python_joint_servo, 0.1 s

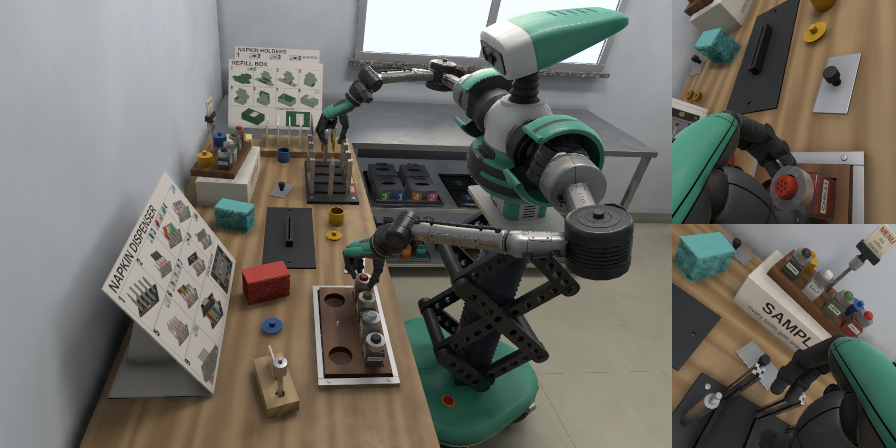R joints 92 86 -80 124 67 -65 43, 479 -318 201, 0 0 -100, 100 -1 0, 30, tips 15 24 124, 24 69 126, 6 69 125, -10 40 66, -22 39 59. L joints 106 80 -116 118 99 -40 -27, 435 238 83, 0 1 -100, -55 83 1, 32, tips 15 -24 124, 23 -70 125, 5 -70 125, -10 -42 57, -22 -41 51. Torso joints 237. Base. Camera 612 1064 751, -10 -84 -53, -99 8 7
right.servo_j([1.603, 1.502, -1.400, 2.167, 1.175, -1.136, 0.759])
right.gripper.move(0.030)
right.move_thumb(0.015, 0.024, 0.124)
right.move_index(0.024, 0.069, 0.126)
right.move_middle(0.006, 0.069, 0.125)
right.move_ring(-0.010, 0.040, 0.066)
right.move_little(-0.022, 0.039, 0.059)
left.servo_j([1.848, 1.397, -2.017, 2.060, 1.723, -0.695, -0.474])
left.gripper.move(0.032)
left.move_thumb(0.015, -0.024, 0.124)
left.move_index(0.023, -0.070, 0.125)
left.move_middle(0.005, -0.070, 0.125)
left.move_ring(-0.010, -0.042, 0.057)
left.move_little(-0.022, -0.041, 0.051)
torso.move(0.237)
base.move(0.000, 0.000, 0.000)

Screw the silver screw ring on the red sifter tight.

right.servo_j([1.603, 1.500, -1.401, 2.166, 1.175, -1.137, 0.759])
right.move_little(-0.021, 0.039, 0.059)
left.servo_j([1.784, 1.289, -1.941, 1.879, 2.083, -0.898, -1.080])
left.gripper.move(0.017)
left.move_thumb(0.015, -0.041, 0.120)
left.move_index(0.022, -0.062, 0.123)
left.move_middle(0.005, -0.061, 0.122)
left.move_ring(-0.010, -0.042, 0.056)
left.move_little(-0.021, -0.041, 0.051)
